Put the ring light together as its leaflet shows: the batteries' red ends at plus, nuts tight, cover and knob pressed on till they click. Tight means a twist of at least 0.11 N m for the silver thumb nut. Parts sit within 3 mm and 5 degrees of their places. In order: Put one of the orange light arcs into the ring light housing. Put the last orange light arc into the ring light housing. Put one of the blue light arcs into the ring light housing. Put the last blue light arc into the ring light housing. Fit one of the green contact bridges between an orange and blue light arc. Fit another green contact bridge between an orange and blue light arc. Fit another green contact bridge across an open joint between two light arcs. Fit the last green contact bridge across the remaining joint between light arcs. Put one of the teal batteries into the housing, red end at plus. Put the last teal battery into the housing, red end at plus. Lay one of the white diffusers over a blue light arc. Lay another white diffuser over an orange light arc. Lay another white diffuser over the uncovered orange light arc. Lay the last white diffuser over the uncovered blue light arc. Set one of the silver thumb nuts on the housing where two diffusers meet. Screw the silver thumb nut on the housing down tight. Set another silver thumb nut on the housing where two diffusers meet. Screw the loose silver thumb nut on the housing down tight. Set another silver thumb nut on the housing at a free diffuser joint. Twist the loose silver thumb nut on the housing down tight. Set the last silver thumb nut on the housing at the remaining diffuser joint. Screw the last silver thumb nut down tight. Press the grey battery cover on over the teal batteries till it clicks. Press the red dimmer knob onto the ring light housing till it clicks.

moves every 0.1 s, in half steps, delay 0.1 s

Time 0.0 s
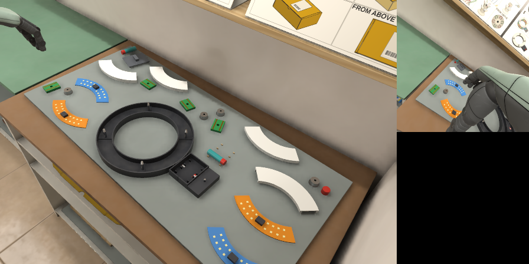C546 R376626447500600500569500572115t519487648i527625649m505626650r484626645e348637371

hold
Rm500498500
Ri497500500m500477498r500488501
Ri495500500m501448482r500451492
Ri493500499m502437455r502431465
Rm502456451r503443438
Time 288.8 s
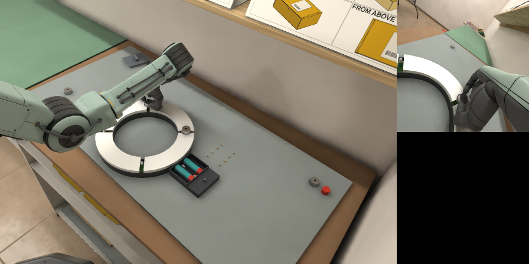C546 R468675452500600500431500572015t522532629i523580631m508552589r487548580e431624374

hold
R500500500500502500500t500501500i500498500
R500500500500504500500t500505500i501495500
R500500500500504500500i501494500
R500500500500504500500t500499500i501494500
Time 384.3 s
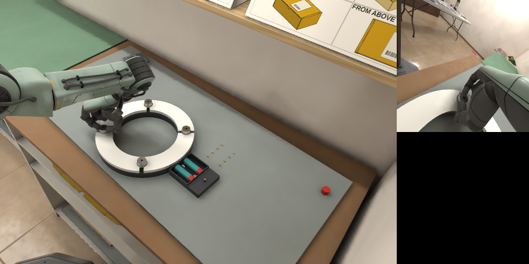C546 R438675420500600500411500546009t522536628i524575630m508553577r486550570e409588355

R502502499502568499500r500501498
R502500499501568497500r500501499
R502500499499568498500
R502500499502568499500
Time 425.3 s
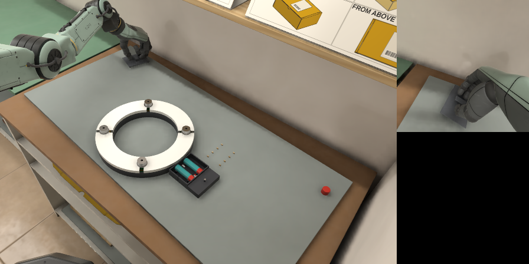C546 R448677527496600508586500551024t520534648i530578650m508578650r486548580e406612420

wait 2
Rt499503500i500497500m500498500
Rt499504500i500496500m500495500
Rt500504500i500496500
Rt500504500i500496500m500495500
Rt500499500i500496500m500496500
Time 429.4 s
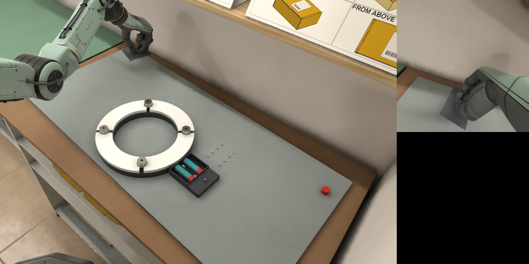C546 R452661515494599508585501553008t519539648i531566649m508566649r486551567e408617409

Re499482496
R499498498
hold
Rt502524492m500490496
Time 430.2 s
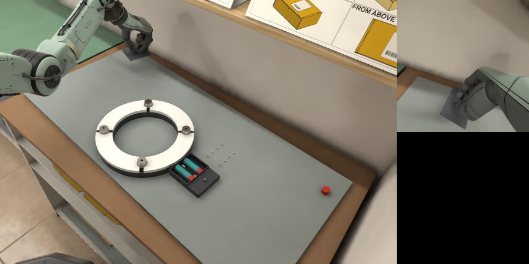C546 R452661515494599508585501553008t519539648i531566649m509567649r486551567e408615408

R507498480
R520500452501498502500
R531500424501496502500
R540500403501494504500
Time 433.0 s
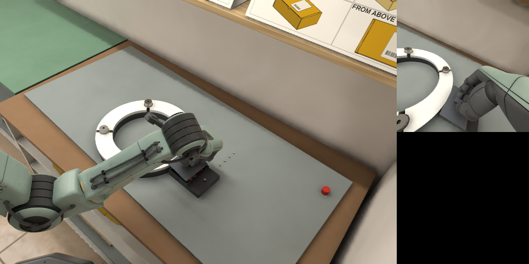C546 R503668387478597509568508573008t519539648i531566649m507567649r486551567e423648339

hold
hold
R501504502499500498500
R501508504499502496500
R501510504
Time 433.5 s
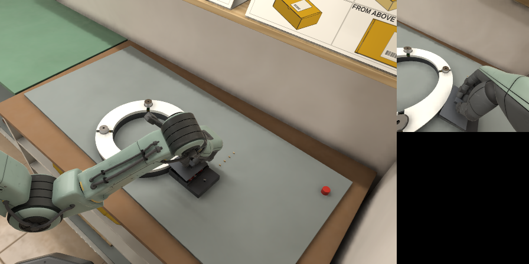C546 R503669387479597509569508572008t519539648i531566649m507567649r486551567e422648339

R501510502
R503508501
R503504503501500497500
R501504502504500494500
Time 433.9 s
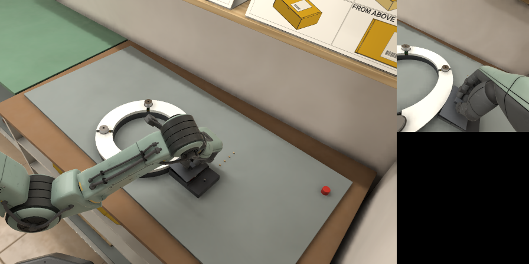C546 R504670388480598509569507572008t519539648i531566649m507567649r486551567e422648339

R497504499508500493500
R498504494508502493500
R498502494508502493500
R499502496502500495500
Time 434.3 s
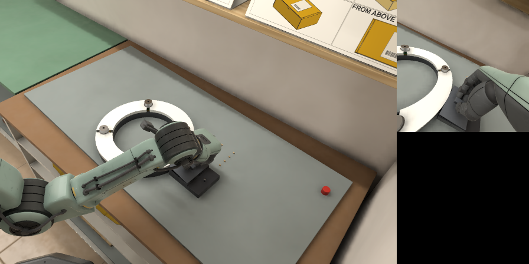C546 R504671387486598515570499572008t519539648i531566649m507566649r486551567e417650337

R501502497499500496500
R500502500493500494500
R497504503490500491500
R497504503489500489500
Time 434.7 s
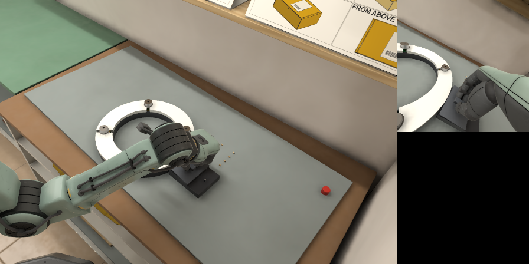C546 R504672387490599512570499572008t519539648i531566649m507566649r486551567e416651337

R497504503492500490500
R496502501495500493500
R498502501497500497500
hold
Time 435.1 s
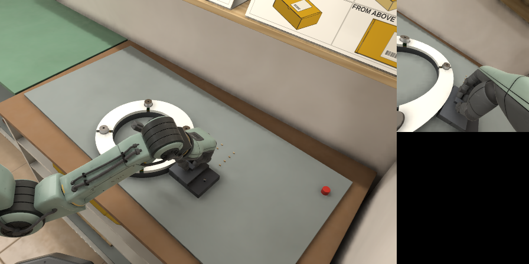C546 R503672388496600506570498572008t519539648i531566650m507566649r486551567e413651338

hold
R500504500t502525491i497487495m500488494
R500508500
R500512500
R500516500
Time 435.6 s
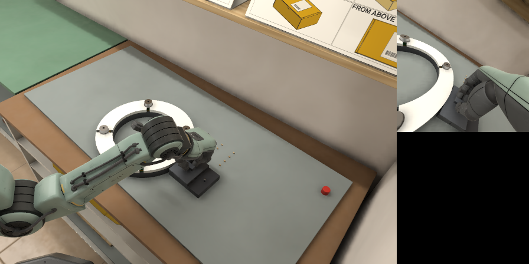C546 R503672388496600506570498572008t519539648i530566650m508566649r486551567e412651338

R500520500
R500524500
R500526500t503526491m499489495
R500530500
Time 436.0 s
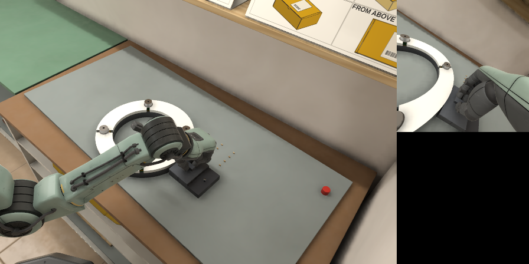C546 R503673388496600506569498572008t519539648i530566650m509566649r486551567e413651338

hold
R498532501
R498530501
R498528501
R500522500
R500516500
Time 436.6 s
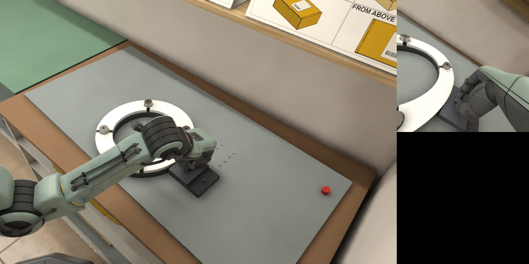C546 R503673388496600506569499572008t520539648i530566650m509566649r486551567e413651338

R498510501
R498504501
R500502500
hold
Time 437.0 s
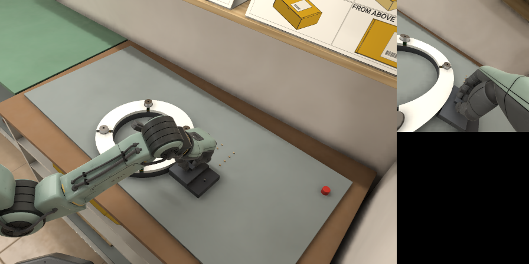C546 R503673388496600506570499572008t519539648i530566650m509566649r486551567e413652338

hold
Rt501514496i499493497m499494497
R500500500t500499500i500499500m500499500
Ri500501500m500501500
hold
Rt500500499i500501500m500501500
Rt500499500i500501500m500501500
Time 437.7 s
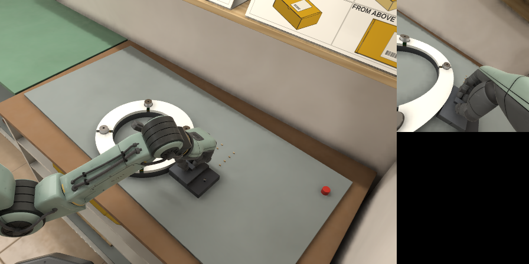C546 R503673388496600506570498572012t519537648i530568650m509568649r486551567e412652338

Rt500496500i500505500m500505500r500500501
Rt500494500i500509499m500511500r500498506
Ri500508500r500497508
Rm500505500r500497508
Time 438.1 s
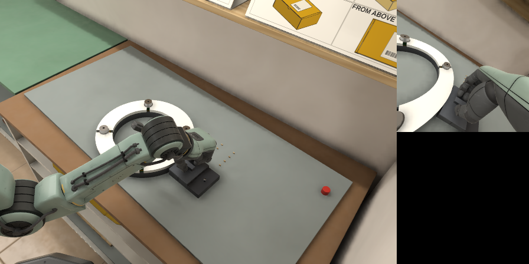C546 R503673388496600506570498572023t519532648i530575649m509576649r486550571e412652338

R500496500t500500501m499500501r500499506
R500488500m499501501r500500505
R500476500t501508499i500497499m500498499r500501501
R500464500t500503500i501500500m500499500r500500501
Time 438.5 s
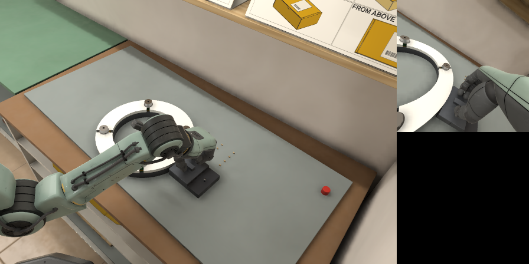C546 R503670388496600506570498572025t519533649i530577650m508578650r486548579e413651338

R500466500t500504500i500499500m500498500
R500482500t500507498i500497499m500496499r500500498
Rt500499500i500501500m500501500r500500501
Rr500500501
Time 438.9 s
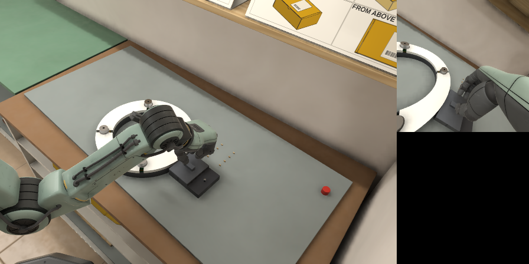C546 R503665388496600506570498572016t520539647i531575649m508575649r486548578e415651339

hold
hold
Rt500498501i500503501m500499500
Rt500489502i499514503m499492495
Rt500474503i497529503m498476472
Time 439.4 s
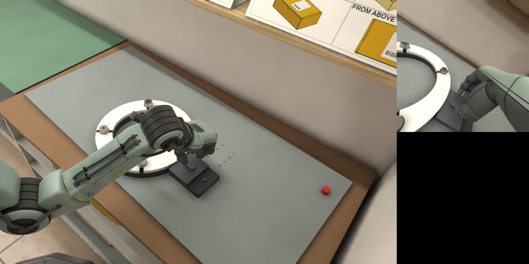C546 R503665388496600506570498572026t519533649i531580650m508577649r486548580e415650339

Rt500461499i494537499m499475452
Rt501468498i491531496m500487454
Rt500478496i493518496m502499472
Ri495507498m501501489
